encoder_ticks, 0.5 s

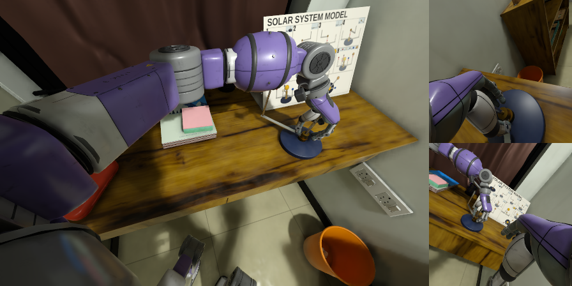R joints 129 111 -83 128 113 -50 -22, 399 -337 200, 21 15 -97, 79 56 26, 96, tips 15 -12 123, 21 106 124, 4 106 125, -13 107 122. L joints 112 14 -81 69 93 -62 -31, 585 -70 52, 0 6 -100, -16 99 6, 34, tips 15 -22 124, 23 -71 126, 7 -71 125, -10 -40 63. Torso joints 298. Base. Head 30 55. Camera 182 36 418, 50 29 -82, 50 -87 0
3514,3306,1103,3504,3338,1478,1792,96,15,-12,123,21,106,124,4,106,125,-13,107,122,3328,2204,1128,2830,3107,1344,1694,34,15,-22,124,23,-71,126,7,-71,125,-10,-40,63,298,0,0,2048,2389,2673

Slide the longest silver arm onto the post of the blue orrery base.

3514,3306,1103,3505,3338,1478,1792,96,15,-12,123,21,106,124,4,106,125,-13,107,122,3356,2206,1145,2840,3117,1312,1709,34,15,-22,124,23,-71,126,6,-71,125,-10,-40,66,298,0,0,2048,2389,2673
